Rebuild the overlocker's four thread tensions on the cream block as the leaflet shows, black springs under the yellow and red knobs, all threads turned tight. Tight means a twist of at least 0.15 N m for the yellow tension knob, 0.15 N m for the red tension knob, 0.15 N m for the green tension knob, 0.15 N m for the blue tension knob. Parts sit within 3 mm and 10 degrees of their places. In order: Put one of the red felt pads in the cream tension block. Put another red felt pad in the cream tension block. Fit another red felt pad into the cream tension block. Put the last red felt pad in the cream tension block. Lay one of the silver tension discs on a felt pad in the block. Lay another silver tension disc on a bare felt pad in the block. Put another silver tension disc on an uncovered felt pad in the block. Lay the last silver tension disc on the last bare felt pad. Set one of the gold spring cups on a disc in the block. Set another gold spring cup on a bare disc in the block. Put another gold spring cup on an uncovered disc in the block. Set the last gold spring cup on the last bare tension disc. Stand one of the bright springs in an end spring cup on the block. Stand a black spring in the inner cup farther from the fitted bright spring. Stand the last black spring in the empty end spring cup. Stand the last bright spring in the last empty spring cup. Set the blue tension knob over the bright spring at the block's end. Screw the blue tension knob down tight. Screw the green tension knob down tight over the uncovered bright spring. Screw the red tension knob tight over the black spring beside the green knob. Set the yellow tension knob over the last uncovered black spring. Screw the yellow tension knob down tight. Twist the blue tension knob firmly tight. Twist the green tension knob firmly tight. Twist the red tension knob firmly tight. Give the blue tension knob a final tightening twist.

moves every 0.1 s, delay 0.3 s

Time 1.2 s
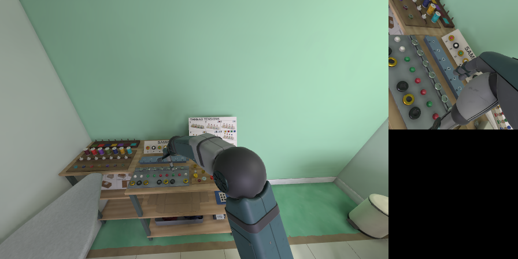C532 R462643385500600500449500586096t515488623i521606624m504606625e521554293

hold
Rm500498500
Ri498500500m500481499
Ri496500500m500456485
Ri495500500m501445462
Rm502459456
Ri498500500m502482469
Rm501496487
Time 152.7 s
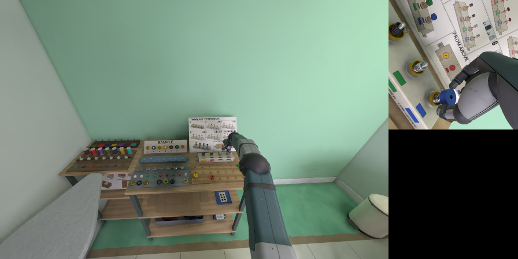C532 R565670446527596507475500597021t515522624i516572625m506543574e553592331

R501500500
hold
R501499500
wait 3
Rt500505500i499497500
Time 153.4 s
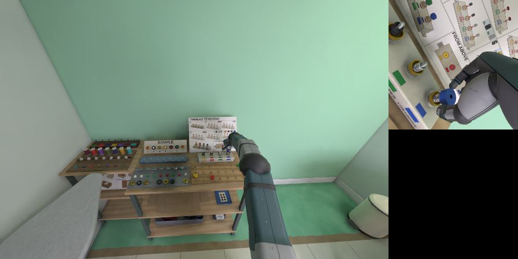C532 R565670446527596507475500597021t515522624i516572625m506543574e553592331

hold
Ri500496500
Rt500504500i500496500
Ri500496500
Rt500499500i500496500
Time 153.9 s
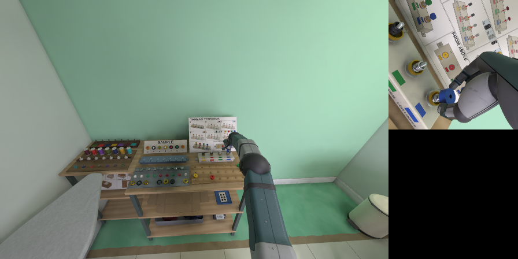C532 R565670446527596507475500597015t515526624i515570625m506543574e553592331

R500500500t500498500i500498500
Rt501514496i502488496m500500499
Rt503528490i504475490m500500497
Rt504537484i506466484
R501500500499505504500m500500497
R502499500498513510500m500500497
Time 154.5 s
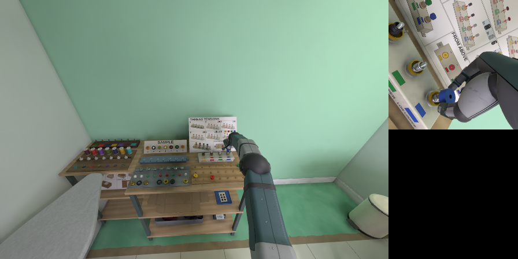C532 R565670446527596507475500597011t515528624i516565625m506543574e553592331

R503499501498519514500m500500497
R503499501499521516500t506535484m500500497
R503499500501522516500
R504500499502521515500m500500497
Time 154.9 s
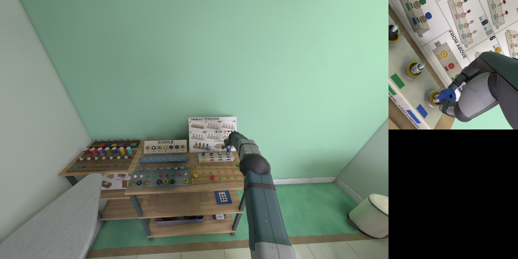C532 R565670446518598502488500599010t514529624i516565625m506543570e554594332

R504500499503521515500
R504500499504521515500t508535484m500500497
R504500498505521515500
R503500497507521515500
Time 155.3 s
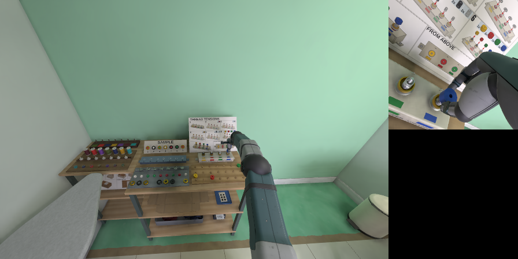C532 R565670446494600502520499598009t512530624i516565625m506544566e556593331

R503501497509520515500t509535484m500501499
R503501497510519515500
R503502496512519516500t511534485m500501499
R503502496514519516500
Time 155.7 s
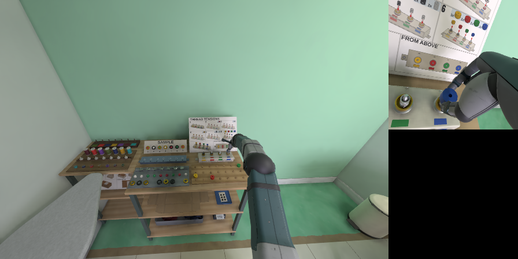C532 R566670446474595516550499587009t511530623i516565625m506544564e556588329

R503502496512514513500
hold
hold
hold
